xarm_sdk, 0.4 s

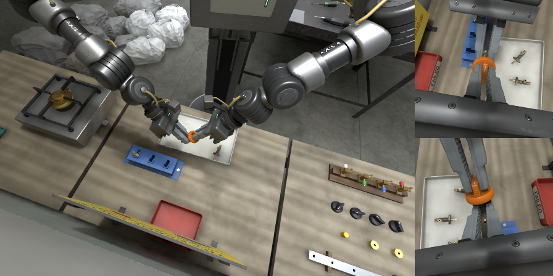R 547 -158 979, 28 63 -72, 96 -18 22, 10. L 548 -120 1011, 5 -65 -76, -93 24 -27, 10. Base. Camera 822 -107 1562, -43 3 -90, -5 100 5
right.set_servo_cartesian([547.4, -158.1, 978.7, 163.3, -41.3, 90.3])
right.set_gripper_position(80)
left.set_servo_cartesian([547.5, -119.8, 1011.1, -160.6, -36.3, -116.5])
left.set_gripper_position(74)
base.move(0.0, 0.0, 0.0)

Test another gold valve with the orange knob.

right.set_servo_cartesian([547.0, -153.1, 983.7, 162.6, -42.1, 91.5])
right.set_gripper_position(0)
left.set_servo_cartesian([547.6, -130.1, 998.5, -160.5, -36.2, -116.4])
left.set_gripper_position(0)
